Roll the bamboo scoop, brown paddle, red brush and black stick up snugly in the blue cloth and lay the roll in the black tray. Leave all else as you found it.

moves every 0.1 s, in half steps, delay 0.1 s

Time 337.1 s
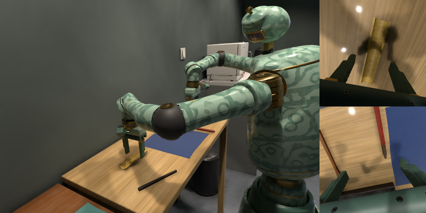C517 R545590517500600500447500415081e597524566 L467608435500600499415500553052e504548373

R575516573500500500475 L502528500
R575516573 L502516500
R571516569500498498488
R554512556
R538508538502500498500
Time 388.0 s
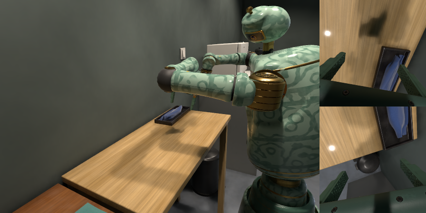C517 R565580573480597513419476553110e647529580 L524579509480597512418477552110e507530436

hold
hold
hold
hold
hold
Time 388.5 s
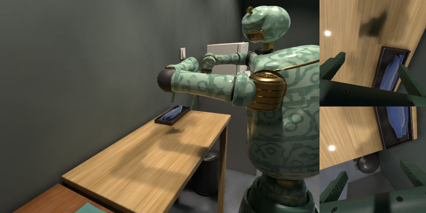C517 R565580573480597513419476553110e647529580 L524579509480597512418477552110e507530436

done
